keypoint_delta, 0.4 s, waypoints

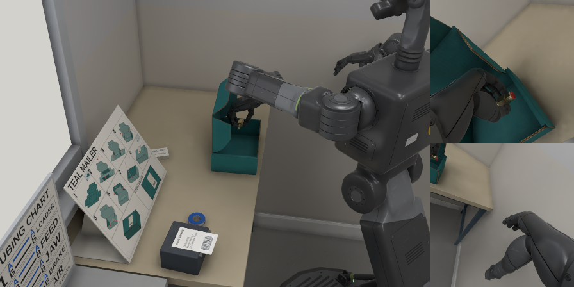R 535 888 1671, -14 99 10, -81 -17 56, 96, tips 15 -12 123, 21 106 124, 4 107 125, -12 107 122, -28 104 103. L 103 994 1516, -7 100 1, 97 7 -24, 18, tips 14 -30 124, 21 -63 125, 4 -63 125, -12 -58 121, -28 -61 109. Base. Camera 1901, 0 59 81, 100 -1 0

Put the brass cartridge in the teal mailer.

R501500500t500500500i500500500m500500500r500500500l500501499 L490547499486499504515501497t502479493i498515494m500507497r500502500 B500500500
